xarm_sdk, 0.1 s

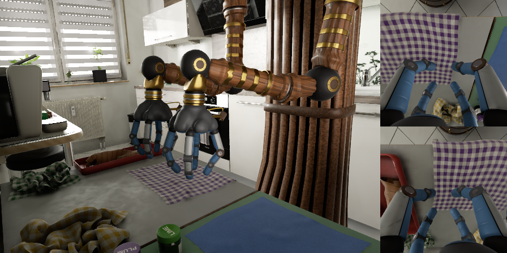R 602 -147 827, 10 1 -99, 70 71 8, 60, tips 0 -40 179, 40 0 179, 0 40 179, -40 0 179. L 604 77 827, 11 0 -99, -70 71 -8, 61, tips 0 40 179, 40 0 179, 0 -40 179, -40 0 179. Base. Camera 1007 630 1100, -58 -79 -22, -80 60 -5
right.set_servo_cartesian([602.1, -146.7, 827.4, 175.6, 3.7, 134.8])
right.set_gripper_position(263)
right.move_thumb(0.0, -40.2, 178.7)
right.move_index(39.9, 0.1, 179.3)
right.move_middle(0.2, 39.9, 179.1)
right.move_ring(-39.7, -0.2, 179.3)
left.set_servo_cartesian([604.3, 77.2, 826.9, -175.7, 4.4, -135.2])
left.set_gripper_position(264)
left.move_thumb(0.0, 40.3, 178.6)
left.move_index(40.0, 0.1, 178.9)
left.move_middle(0.3, -40.1, 178.6)
left.move_ring(-40.0, 0.0, 178.7)
base.move(0.0, 0.0, 0.0)

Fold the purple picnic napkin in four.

right.set_servo_cartesian([627.5, -143.9, 818.7, 177.8, 2.3, 134.7])
right.set_gripper_position(262)
right.move_thumb(0.0, -40.1, 179.1)
right.move_index(40.0, 0.1, 179.3)
right.move_middle(0.2, 40.6, 179.8)
right.move_ring(-39.8, -0.3, 179.3)
left.set_servo_cartesian([630.3, 73.7, 818.8, -177.4, 2.5, -135.3])
left.set_gripper_position(265)
left.move_thumb(0.0, 40.4, 178.6)
left.move_index(40.1, 0.1, 178.8)
left.move_middle(0.3, -40.2, 178.6)
left.move_ring(-40.1, 0.0, 178.6)
base.move(-0.1, 0.1, 0.0)
